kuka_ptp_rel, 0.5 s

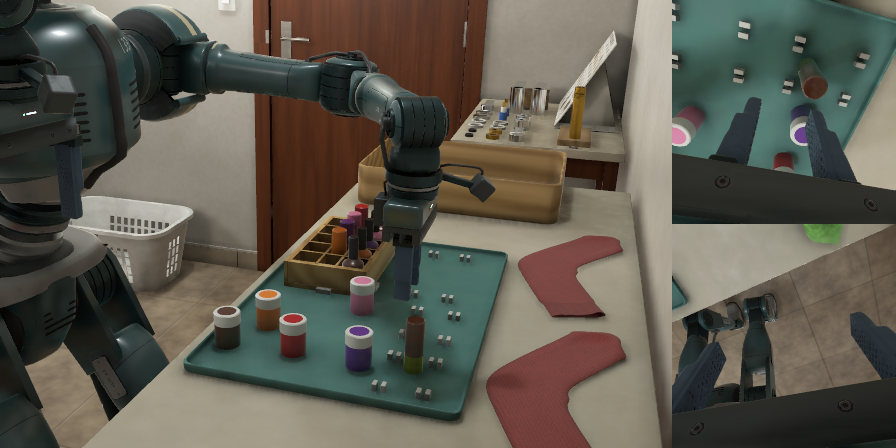R joints 118 76 -89 128 -67 107 -124, 310 -301 270, 0 0 -100, 0 -100 0, 110. L joints 86 17 -85 69 -95 92 62, 549 79 115, -1 0 -100, 18 -98 0, 40. Torso joints 383. Base. Camera 886 -786 520, -43 84 -33, 89 46 2

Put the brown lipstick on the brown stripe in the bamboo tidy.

L: PTP_REL {A1 -0.44, A2 -5.49, A3 -0.44, A4 -8.78, A5 -0.57, A6 -1.17, A7 -3.24}
